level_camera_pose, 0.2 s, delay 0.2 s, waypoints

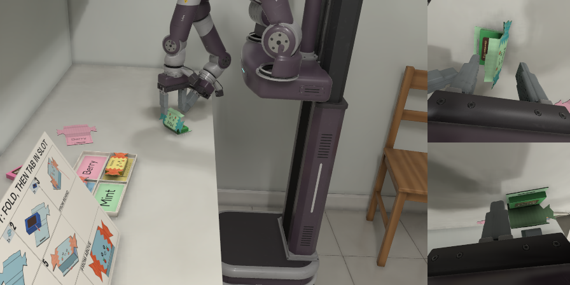R -62 670 1548, -54 70 -47, 65 -1 -76, 0. L -95 629 1446, 0 100 0, -77 0 -64, 60. Base. Camera 712, 3 46 89, 100 -7 0
R485668637446570453565499424000 L476657612500600500423500436060 B500500500

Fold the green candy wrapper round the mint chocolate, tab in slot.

R484667637446570453566500425000 L472657608500600500423500437060
